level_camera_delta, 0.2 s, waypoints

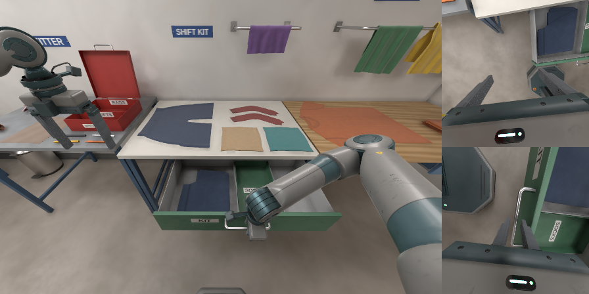R 111 628 250, 0 99 17, 0 -17 99, 30. L -419 304 372, 0 100 0, 100 0 0, 128. Base. Head 0 40. Camera 770, 0 65 76, 100 0 0

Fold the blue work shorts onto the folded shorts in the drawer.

R499477498493500500500 L500500500500500500500 B500500500
